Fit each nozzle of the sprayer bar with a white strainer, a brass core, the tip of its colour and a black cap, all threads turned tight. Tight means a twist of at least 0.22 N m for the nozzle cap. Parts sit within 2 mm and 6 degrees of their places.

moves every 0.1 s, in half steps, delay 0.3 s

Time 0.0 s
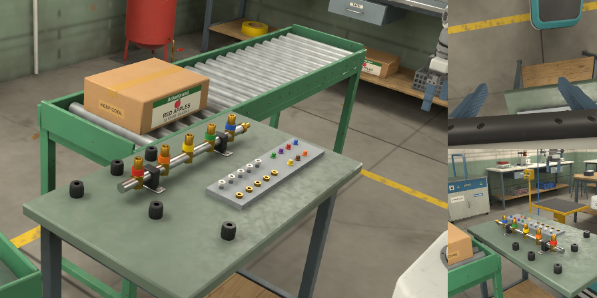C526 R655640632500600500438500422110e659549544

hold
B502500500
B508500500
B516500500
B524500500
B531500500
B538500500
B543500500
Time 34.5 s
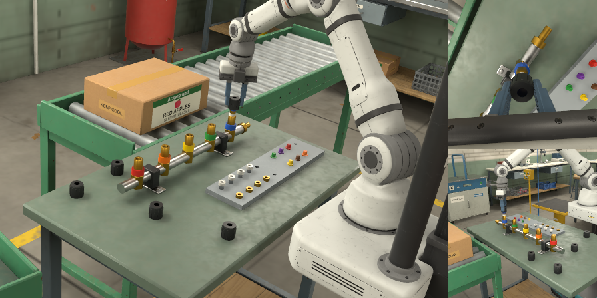C526 R526680687500600500600500507033e571575620

R500510500
R500510500
R500510500
R500510500
R500510500
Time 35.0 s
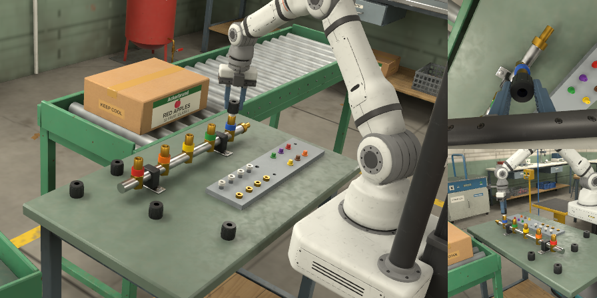C526 R526683687500600500600500507033e571576621

R500510500
R502512499
R502512499
R500510500
R501510502
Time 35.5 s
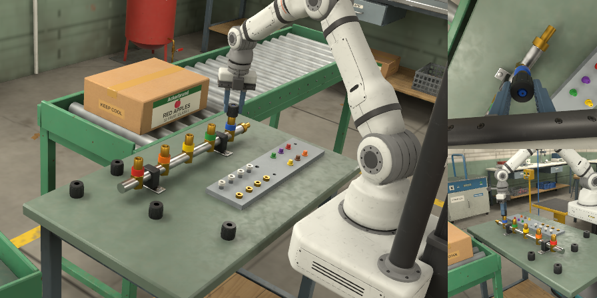C526 R526686687500600500600500507033e570577622

hold
R500500500
hold
hold
hold
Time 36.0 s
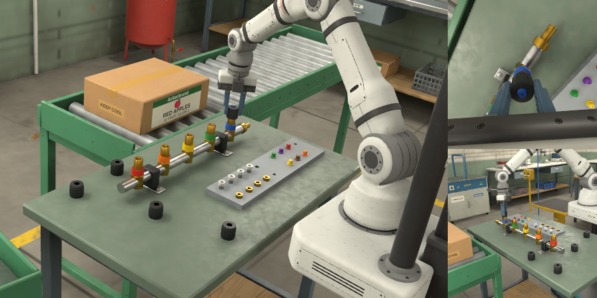C526 R526687687500600500600500507033e570577622

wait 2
R498502501500532500500
R498502501500566500500
R498502501500590500500
R498502501500604500500
R498502501500610500500
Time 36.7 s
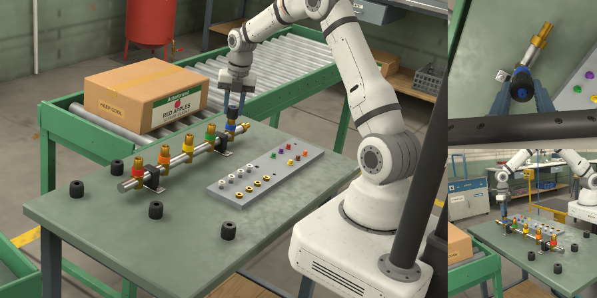C526 R526687687500600500599500484033e570577622

R498502501500612500500
R498502501500612500500
R498502501500612500500
R500502500500612500500
R500502500500612500500
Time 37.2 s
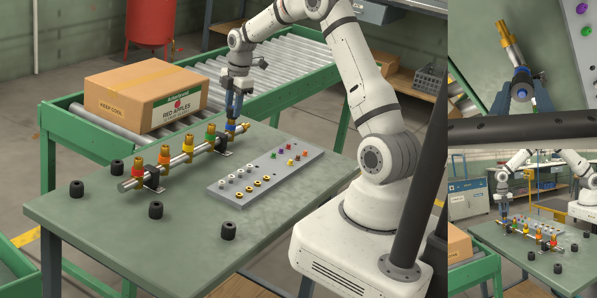C526 R526687687500600500541500409033e570577623

R500502500500612500500
R500502500500612500500
R500502500500612500500
R500502500500612500500
R500502500500612500500
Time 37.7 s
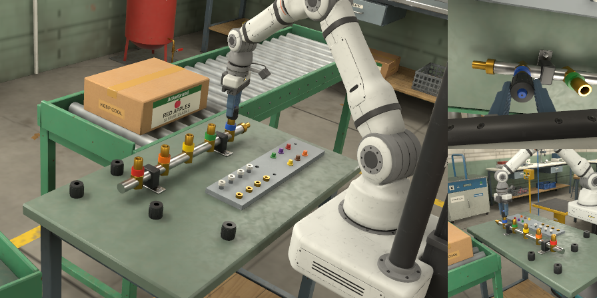C526 R526687687500600500443500418033e570577623

R500502500500612500500
R502502499500612500500
R502502499500612500500
R500502497500612500500
R499502498500612500500
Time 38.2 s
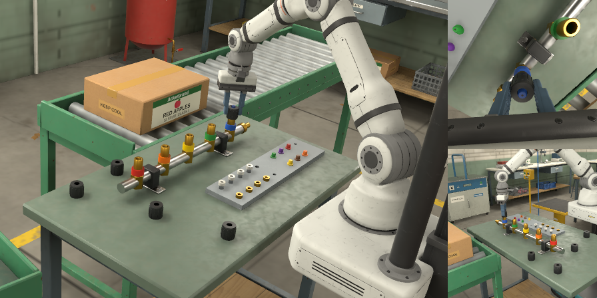C526 R526687687500600500400500506033e570577623

R499502498500612500500
R499502498500612500500
R499502498500612500500
R499502498500612500500
R499502498500612500500
